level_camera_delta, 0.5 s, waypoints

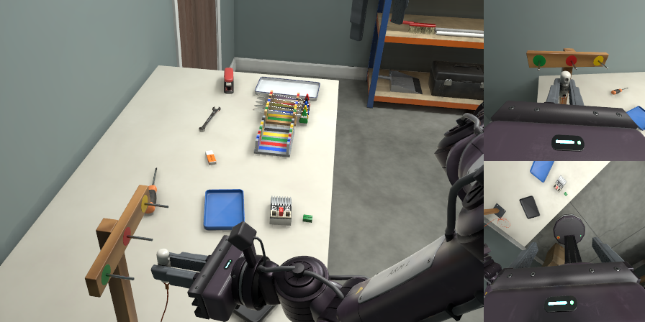R 239 298 832, 0 100 0, 75 0 67, 110. L -108 526 479, -90 21 38, 39 0 92, 17. Camera 1657, 0 58 81, 100 0 0

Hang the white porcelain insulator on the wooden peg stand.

R500500500500500500500 L514500596500500500483
